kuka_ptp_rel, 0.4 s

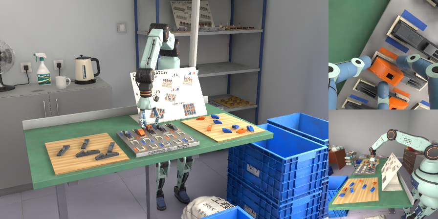R joints 36 61 62 5 52 -41, 521 -379 46, 2 1 -100, 100 3 2, 43, tips 0 -29 147, 26 15 146, -26 15 146. Torso joints 311. Base. Camera 1990 -950 603, -87 39 -29, 42 91 -1

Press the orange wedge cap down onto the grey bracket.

PTP_REL {A1 -0.06, A2 -1.30, A3 0.34, A4 -0.08, A5 0.94, A6 0.18}
GRIP(41.2)
SET_middle({middle_x 1.0, middle_y -0.4, middle_z -0.1})
